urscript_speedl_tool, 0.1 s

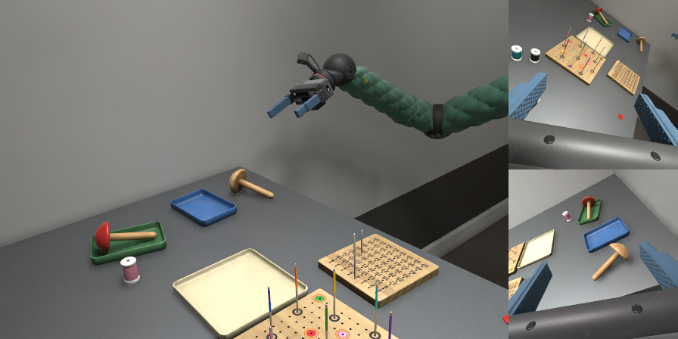R 54 311 1126, -75 35 -56, -53 20 83, 110. L 332 247 286, -70 39 60, 55 -23 80, 110. Camera 496, -3 38 93, 100 8 0

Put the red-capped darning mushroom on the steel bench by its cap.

speedl(in_tool([0.065, -0.031, 0.241, -0.13, -0.23, -0.06]), a=5) # right
rq_move(0) # right
speedl(in_tool([0.001, 0.000, 0.002, 0.00, 0.00, 0.00]), a=5) # left
rq_move(0) # left
